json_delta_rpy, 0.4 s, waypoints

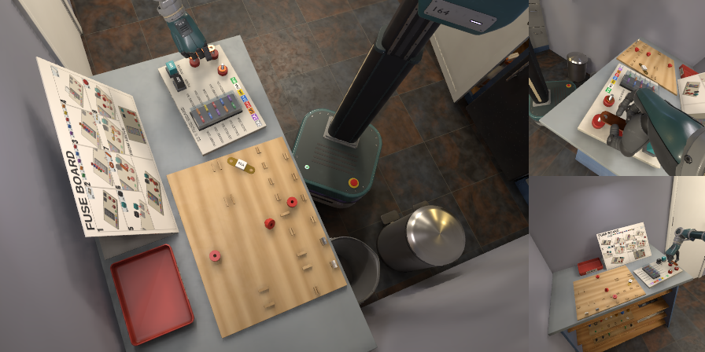R 168 -548 55, -18 18 -97, 67 74 1, 9, tips 18 30 107, 18 62 108, 6 45 62, -11 43 56, -22 41 51. Base. Camera 796 -244 1045, -32 -2 -95, -31 95 8

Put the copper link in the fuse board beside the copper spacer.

{"arm": {"position": {"x": -0.3, "y": 0.2, "z": -3.0}, "rotation": {"roll": -0.1, "pitch": -0.1, "yaw": 0.0}, "grip": 0.00, "thumb": {"thumb_x": 0.4, "thumb_y": 8.3, "thumb_z": -4.2}, "index": {"index_x": 0.8, "index_y": -8.5, "index_z": -3.9}, "middle": {"middle_x": 0.0, "middle_y": 0.0, "middle_z": -0.1}, "ring": {"ring_x": -0.2, "ring_y": 0.2, "ring_z": -0.4}, "little": {"little_x": 0.7, "little_y": 0.0, "little_z": 0.7}}, "base": {"forward": 0.2, "left": 0.0, "turn_left": 0.0}}
